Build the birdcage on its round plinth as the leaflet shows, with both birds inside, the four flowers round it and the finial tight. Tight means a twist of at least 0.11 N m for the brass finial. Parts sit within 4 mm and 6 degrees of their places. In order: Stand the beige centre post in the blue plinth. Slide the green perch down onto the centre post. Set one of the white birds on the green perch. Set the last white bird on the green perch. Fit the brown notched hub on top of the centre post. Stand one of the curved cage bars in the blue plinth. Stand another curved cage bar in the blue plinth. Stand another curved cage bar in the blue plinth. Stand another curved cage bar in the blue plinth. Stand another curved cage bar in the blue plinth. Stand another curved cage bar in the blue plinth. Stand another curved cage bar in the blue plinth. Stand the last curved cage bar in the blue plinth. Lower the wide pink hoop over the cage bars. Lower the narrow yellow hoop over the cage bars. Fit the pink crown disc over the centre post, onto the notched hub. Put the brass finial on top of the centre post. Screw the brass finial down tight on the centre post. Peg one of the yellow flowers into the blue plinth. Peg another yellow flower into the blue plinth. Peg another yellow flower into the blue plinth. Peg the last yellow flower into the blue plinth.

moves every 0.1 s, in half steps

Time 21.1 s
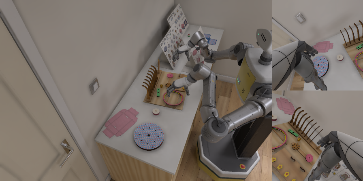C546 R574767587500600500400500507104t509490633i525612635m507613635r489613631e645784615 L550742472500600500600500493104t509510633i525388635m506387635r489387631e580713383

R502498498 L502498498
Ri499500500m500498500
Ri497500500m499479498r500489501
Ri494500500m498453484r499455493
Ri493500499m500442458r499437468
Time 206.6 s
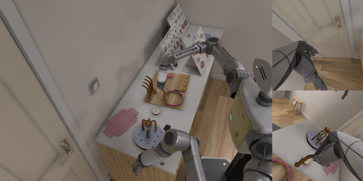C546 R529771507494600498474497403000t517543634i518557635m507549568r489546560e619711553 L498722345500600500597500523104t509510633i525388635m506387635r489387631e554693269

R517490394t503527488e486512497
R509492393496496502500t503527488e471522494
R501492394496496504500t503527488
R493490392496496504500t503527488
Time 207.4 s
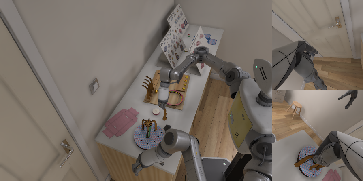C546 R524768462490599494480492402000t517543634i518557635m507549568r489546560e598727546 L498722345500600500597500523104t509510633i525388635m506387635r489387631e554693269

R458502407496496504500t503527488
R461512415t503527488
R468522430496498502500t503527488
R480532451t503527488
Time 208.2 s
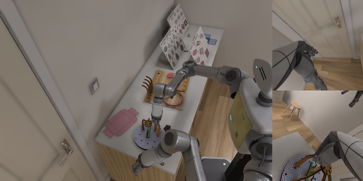C546 R514778439489599491483489402000t517543634i518557635m507549568r489546560e581742531 L498722345500600500597500523104t509510633i525388635m506387635r489387631e554693269

Rt503527488
R502498500t503527488
Rt503527488
Rt503527488
Rt503527488
R502500502t503527488
R502500504t503527488
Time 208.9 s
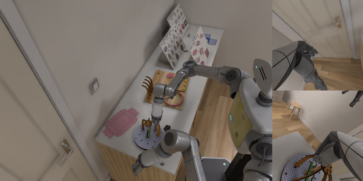C546 R513779439488599491483489402000t517543634i518557635m507549568r489546560e581742531 L498722345500600500597500523104t509510633i525388635m506387635r489387631e554693269

Rt503527488
Rt503527488
Rt503527488
Rt503527488
R500498498500498500500t503527488
R500500498t503527488
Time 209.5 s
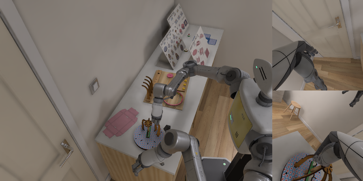C546 R513779440488599491483489402000t517543634i518557635m507549568r489546560e581742531 L498722345500600500597500523104t509510633i525388635m506387635r489387631e554693269

R502502500502498500500t503527488
R502502500t503527488
R502504500t503527488
R502504500t503527488
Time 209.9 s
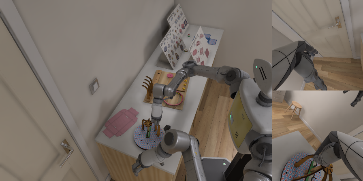C546 R513780439489599492484490402000t517543634i518557635m507549568r489546560e581742531 L498722345500600500597500523104t509510633i525388635m506387635r489387631e554693269

R502504500t503527488
R502504500t503527488
R502506500t502527488
R502504500t502527488
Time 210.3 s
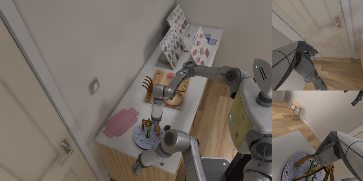C546 R513781439489599492484490402000t517543634i518557635m507549568r489546560e581743531 L498722345500600500597500523104t509510633i525388635m506387635r489387631e554693269

R500502500500500498500t502527488
R498500500500500496500t502527488
R494498500500500496500t502527488
R494498500500500496500t502527488
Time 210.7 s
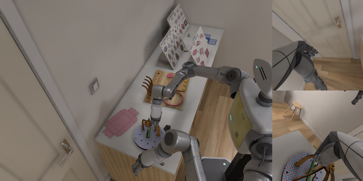C546 R512782440491599492484490402000t517543634i518557635m507549568r489546560e580743530 L498722345500600500597500523104t509510633i525388635m506387635r489387631e554693269

R496498500500500496500t502527488
Rt502527488
Rt502527488
Rt502527488
Rt502527488
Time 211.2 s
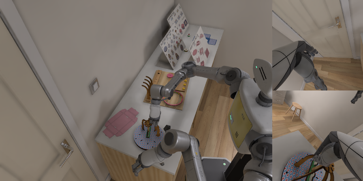C546 R512782440493599491484490402000t517543634i518557635m507549568r489546560e579743530 L498722345500600500597500523104t509510633i525388635m506387635r489387631e554693269

R496506502498500496500t502527488
R488512503497500492500t502527488
R490508501499500492500t502527488
R498502500t502527488
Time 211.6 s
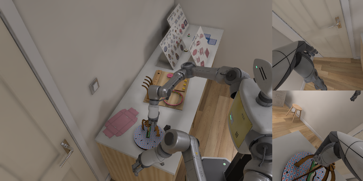C546 R510784440497599490484490402000t517543634i518557635m507549568r489546560e577743528 L498722345500600500597500523104t509510633i525388635m506387635r489387631e554693269

Rt502527488
Rt502527488
Rt502527488
Rt502527488
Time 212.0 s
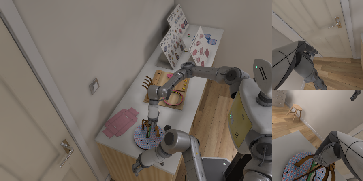C546 R510784440498600490484490402000t517543634i518557636m507549568r489546560e577743528 L498722345500600500597500523104t509510633i525388635m506387635r489387631e554693269

Rt501517494i503483493
Rt500503499i500497499
Rt500499500i500501500
hold
Rt500499500i500500499
Ri500500499
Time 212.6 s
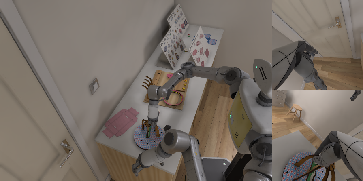C546 R510784440498600490484490402000t517541634i518559636m507549568r489546560e577743528 L498722345500600500597500523104t509510633i525388635m506387635r489387631e554693269

Rt499497499i499504499
Rt499493500i499508500m500501503r500498504
Rt499493500i499508500m500499507r500499506
Rt499497501i499504501m500499505r500499506
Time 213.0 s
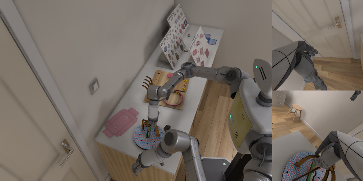C546 R510784440498600490484490402006t516535634i517565635m507549571r489545564e577743528 L498722345500600500597500523104t509510633i525388635m506387635r489387631e554693269

R502496500m500498507r500499506
R502490500t500501500m500499505r500499505
R502482502m500500505r500499504
R502474504
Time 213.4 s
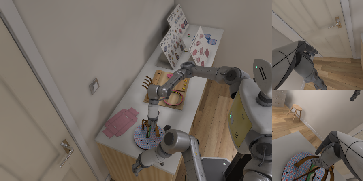C546 R510782440498600490484490402005t516535634i517566636m507547578r489544570e577742529 L498722345500600500597500523104t509510633i525388635m506387635r489387631e554693269

R501466516m500500502
R499462542502502500500
R499464566502504500500
R499470586502504500500
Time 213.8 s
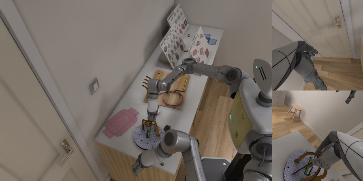C546 R509775449497600492482491402005t516535634i517566636m507547580r489543571e579736534 L498722345500600500597500523104t509510633i525388635m506387635r489387631e554693269

R498480596502504500500
R498488600502504500500
R498492600504504500500
R498494600504504498500
